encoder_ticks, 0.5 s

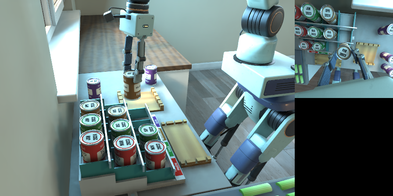R joints -24 21 -19 106 11 49 -21, 513 74 992, 11 4 -99, 35 -94 0, 53. Torso joints 343. Base. Camera 635 792 1299, -20 -85 -48, -97 23 0
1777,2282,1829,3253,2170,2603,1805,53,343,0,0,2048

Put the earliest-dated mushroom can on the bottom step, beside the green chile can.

1735,2306,1898,3268,2166,2562,1748,40,343,0,0,2048
